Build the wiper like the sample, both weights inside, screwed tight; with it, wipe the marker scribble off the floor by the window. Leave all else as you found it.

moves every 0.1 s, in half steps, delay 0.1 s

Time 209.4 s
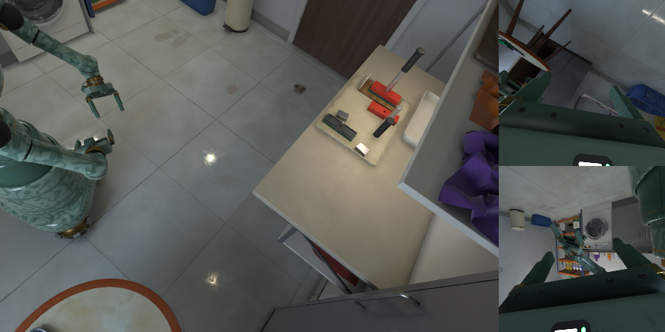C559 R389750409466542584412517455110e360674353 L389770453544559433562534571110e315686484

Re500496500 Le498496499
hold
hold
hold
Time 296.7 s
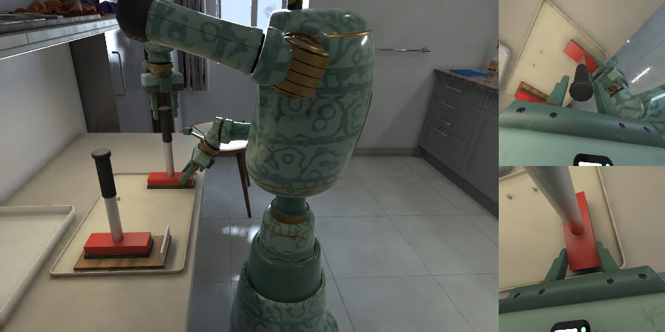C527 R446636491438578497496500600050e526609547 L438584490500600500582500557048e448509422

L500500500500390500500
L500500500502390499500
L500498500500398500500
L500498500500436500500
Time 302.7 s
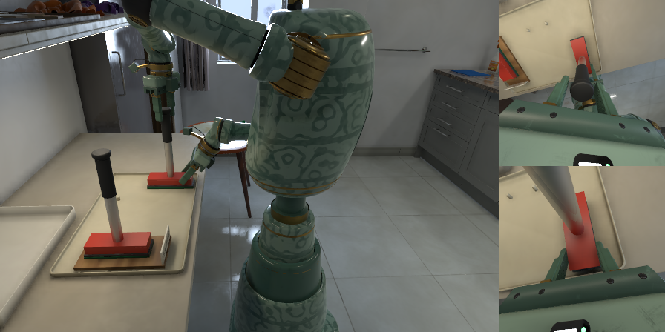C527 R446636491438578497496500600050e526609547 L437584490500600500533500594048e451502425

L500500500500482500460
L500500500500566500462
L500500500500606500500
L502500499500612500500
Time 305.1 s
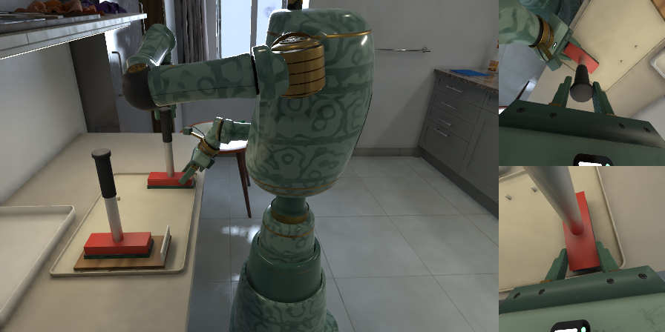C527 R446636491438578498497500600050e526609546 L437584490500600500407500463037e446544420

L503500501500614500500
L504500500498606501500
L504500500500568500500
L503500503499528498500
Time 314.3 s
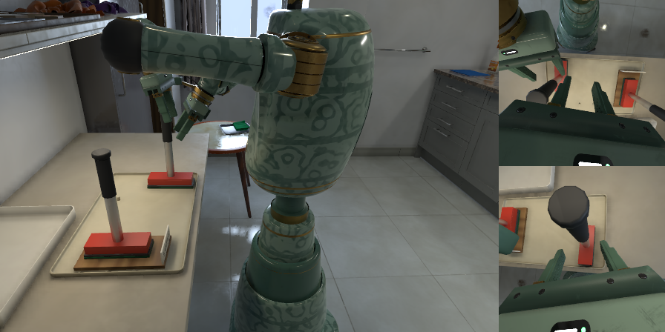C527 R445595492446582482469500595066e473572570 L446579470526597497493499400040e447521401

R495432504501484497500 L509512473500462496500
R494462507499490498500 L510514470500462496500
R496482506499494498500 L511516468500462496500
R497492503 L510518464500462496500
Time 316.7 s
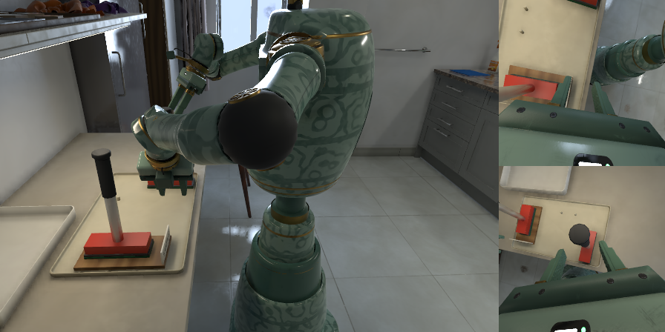C527 R443579493451584475457501590062e468561574 L457607417497589545600499509040e503536340

L506522455505462502500
L505522453503462503500
L505524453503464501500
L504524451503464503500
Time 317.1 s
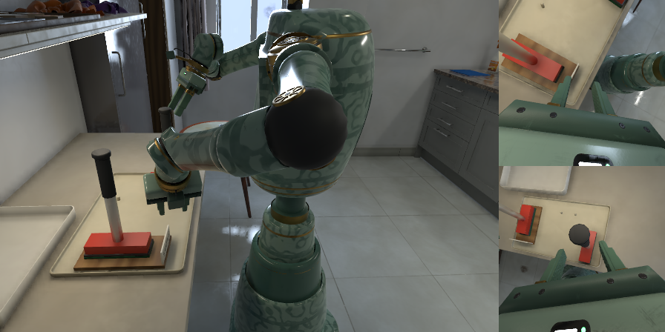C527 R443579493451584475457501590062e468561574 L458612407482587545593499537040e516534338

L506524450505462502500
L506522450505462502500
L506522450503462503500e539498500
L506524450501462504500
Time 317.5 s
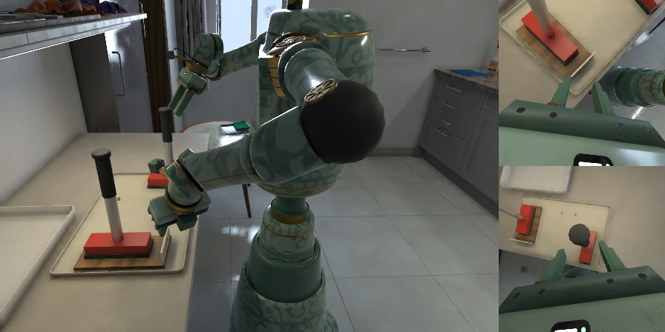C527 R443579493451584476457501590062e468561574 L459618396469586541579499562040e525531338

L504526445501462504500
L504528438503462503500
L503530432503464503500
L503530430501466504500
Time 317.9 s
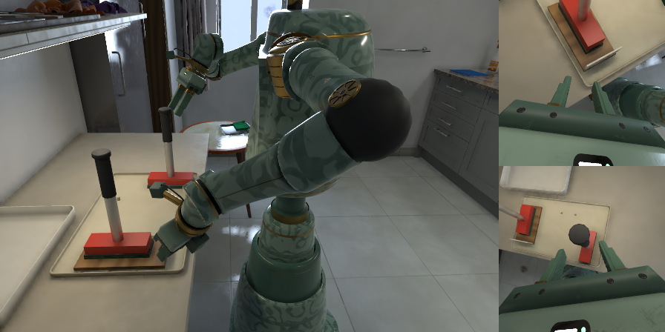C527 R443579493451584476457501590062e467561574 L460623384456584532558499581040e532531338

L503526443500474504500e527518502
L501518459499484503500e522516502
L500508478500492500500e509508501
L502502493500496500500e504502500
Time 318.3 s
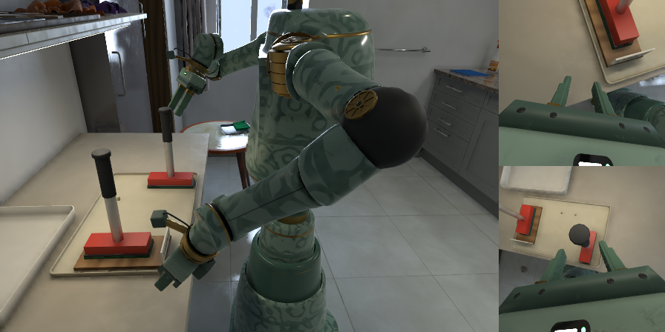C527 R443579493451584476457501590062e468561574 L461629372448582523541500591040e537534339

hold
hold
hold
hold
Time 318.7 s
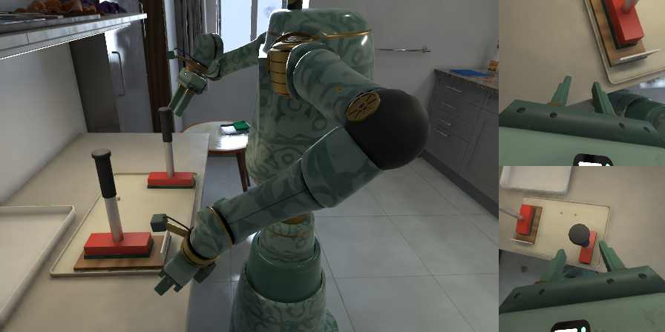C527 R443579493451584476457501590062e468561574 L461630371448582522539500592040e538534339

R487516494
R474534489502502499500
R469540486e512540480
R471536486501502502500
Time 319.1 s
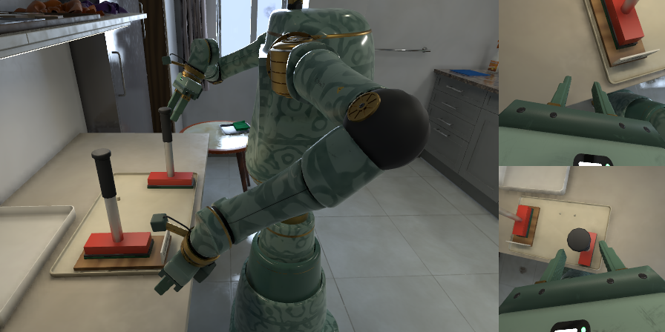C527 R439584491451584477457500590062e468564572 L461629371448582522539500592040e538534339

R479528491
R485518495
R492508497
R497502499498500501460
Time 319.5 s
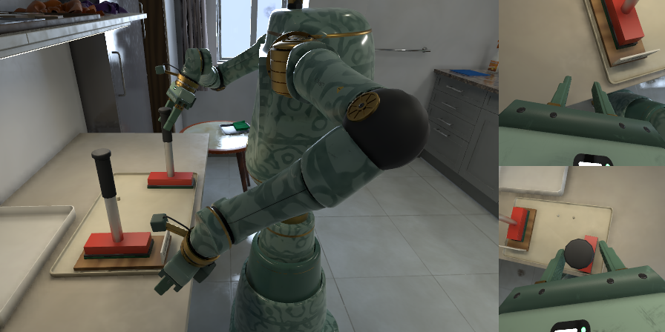C527 R435590489450584477458500591062e470570569 L461630371448582522539500592040e538534339

R500502500500502500460 L500498500
R500502500500500500460
R499500498500500500467
hold
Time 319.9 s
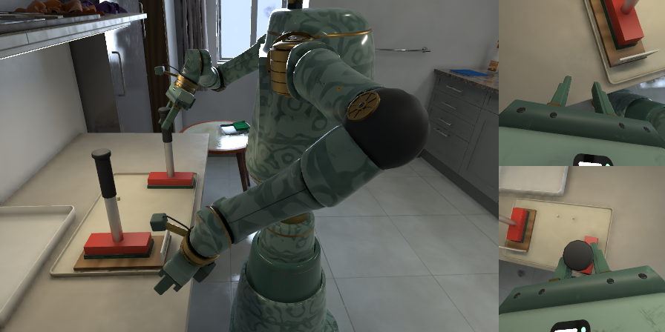C527 R435590489450584477458500591032e471570569 L461629371448582522540500592040e538534339

hold
hold
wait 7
R500500500499500498511
hold
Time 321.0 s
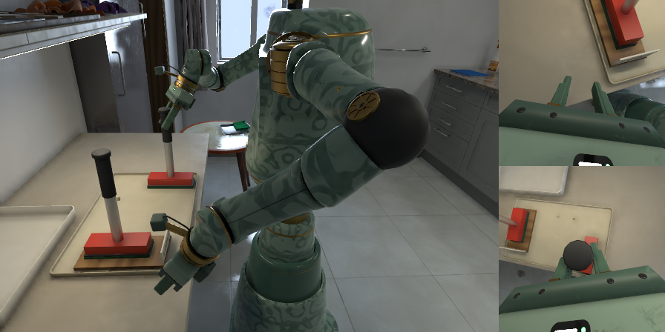C527 R435590489450584477458500591032e470570569 L461629371448582522539500592040e538534339

hold
hold
R501502502
R503506501
R503508501
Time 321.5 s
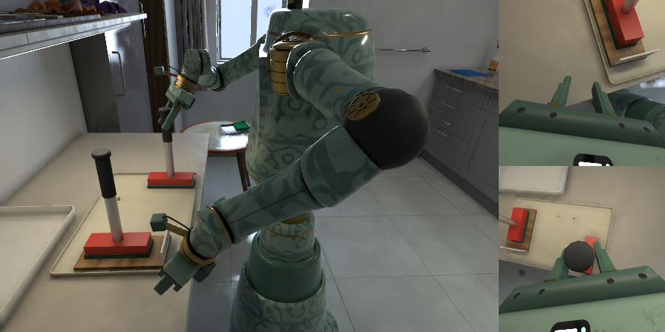C527 R435590489451584477458501591043e471570569 L461629371448582522539500592040e538534339

hold
hold
R500498500501500502460
R500500500501500502460
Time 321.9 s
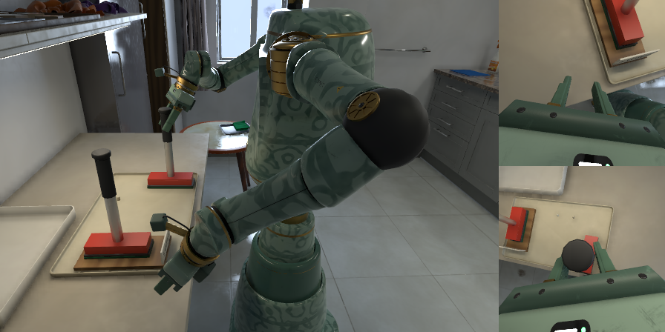C527 R435591489451584477458501591043e471571569 L461629371448582522539500592040e538534339

R502500499500500500470
hold
hold
hold
R493468503500504500500
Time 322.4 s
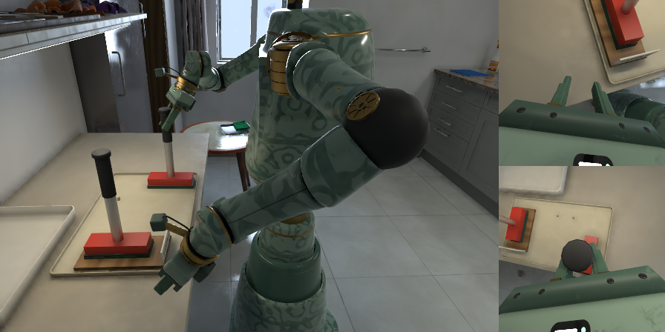C527 R435591489450584477458500591029e471571569 L461629371448582522539500592040e538534339

R481440507500512500500
R461440515499522503500
R452458525499532503500
R453472540501536502500
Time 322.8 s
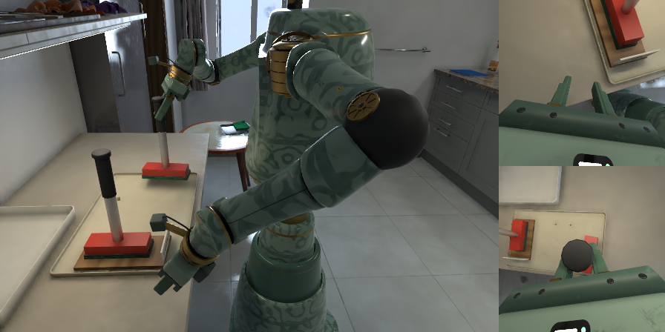C527 R429583491449584483470501595029e466564568 L461629371448582522539500592040e538534339

R462480551501536502500
R473484562501536502500e502482523
R479486568500536500500e506482528
R481488567500534500500e506474532
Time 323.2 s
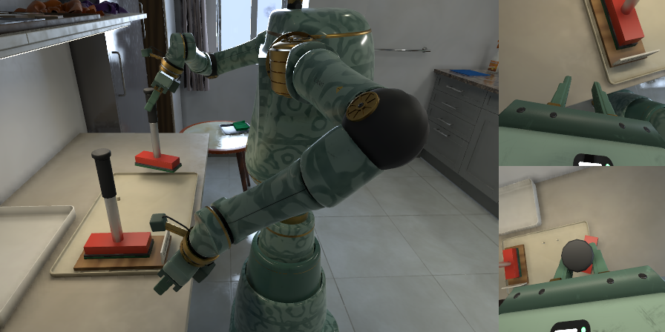C527 R421579503446584498497500600029e465558570 L461629371448582522540500592040e538534339

R479486568501536502500e506472532
R482486565501534502500
R486488557500530500500
R491490542500522500500
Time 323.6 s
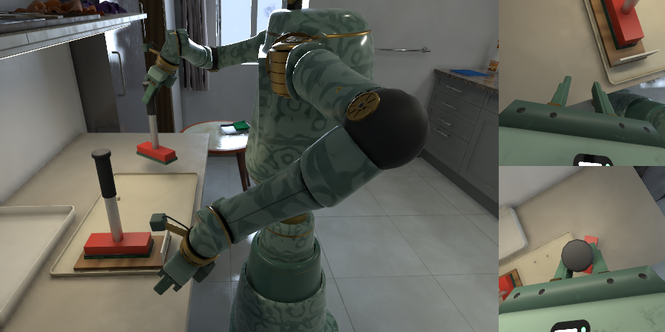C527 R417577518447584512522500598029e466553577 L461629371448582522540500592040e538534339

R494492528500514500500
R499494513500506500500
hold
hold
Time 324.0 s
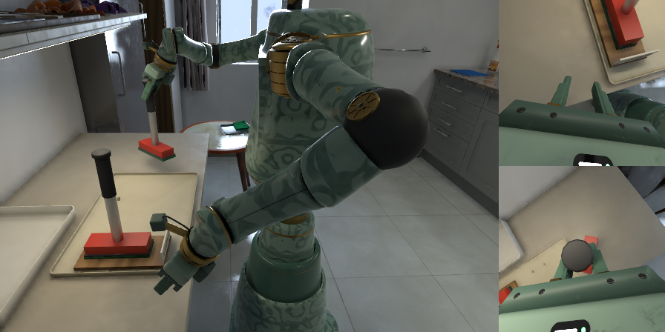C527 R415577523449584516531500595029e467550579 L461629371448582522539500592040e538534339

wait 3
B496495506
B490487515
B485478526
B480470533
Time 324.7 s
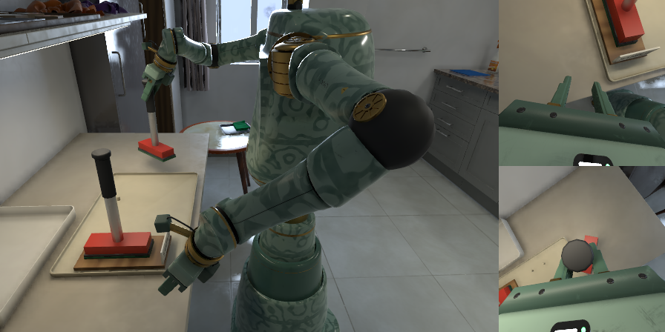C527 R416577522449584516529500596029e467550580 L464630371448583522538500593040e542534341

B477466538
B477466539
B478468536
B481473530
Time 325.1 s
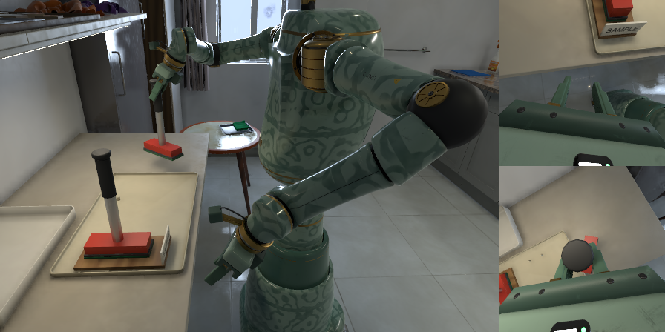C527 R422577523447584510518500598029e466550586 L487629378445582515527500596040e567534356

B487481522
B493490512
B498496503
B500497499
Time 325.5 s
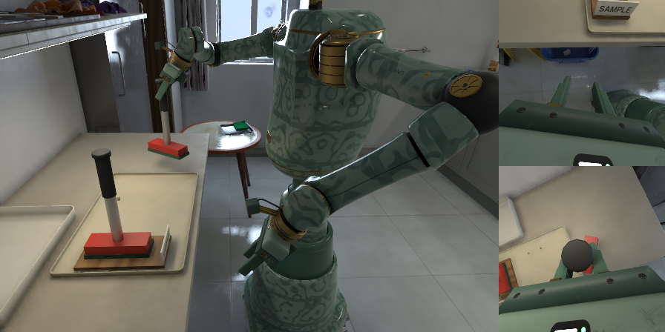C527 R426577524446584506511501599029e465550589 L500629384444582511520500598040e582534367

B499495498
B497492498
B496489498
B496486498
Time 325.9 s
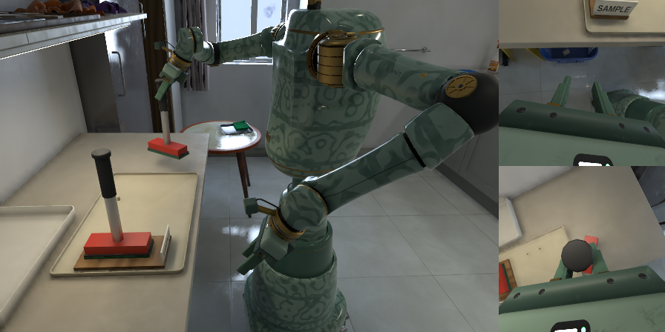C527 R425577526446584506512500599029e466550592 L499629385445582512521500598040e581534369

B495483497
B494480496
B494477495
B493475495
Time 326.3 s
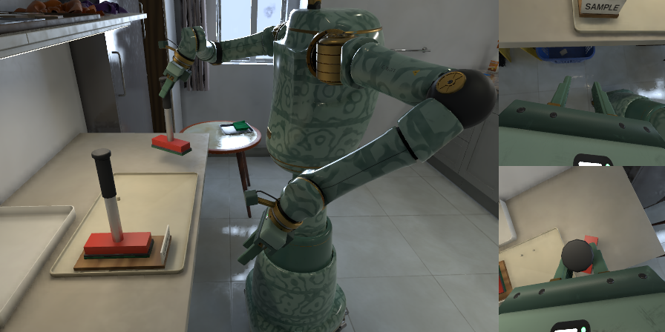C527 R427577534447584507513500599029e468550600 L499630393445582513522500598040e581534377

B492473494
B491471494
B491468494
B490465493
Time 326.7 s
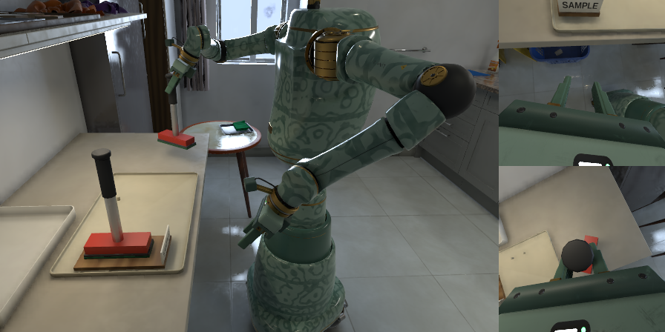C527 R429577549447584508515500599029e471550613 L499629406445582513524500597040e581534388

B489463492
B489461492
B488459492
B487458492
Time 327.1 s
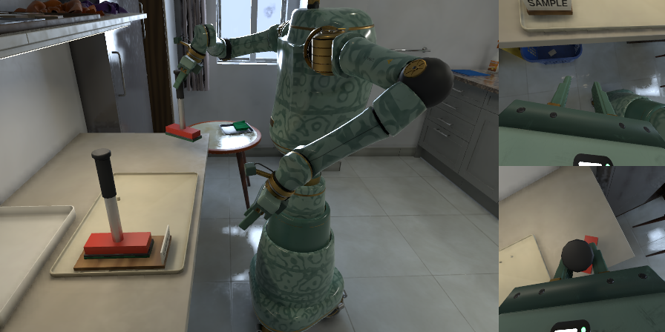C527 R433577568447584509517500599029e476550632 L500629424445582515526500597040e581534404

B487456491
B487454490
B486452490
B486451490
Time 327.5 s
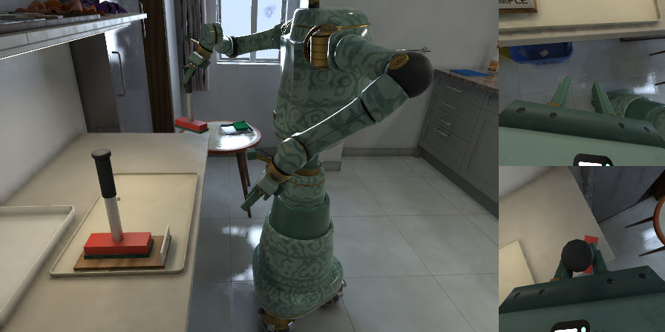C527 R438577591447584510519500598029e483550654 L501629445446582516528500596040e581534423

B485450490
B485449490
B485448490
B484447489
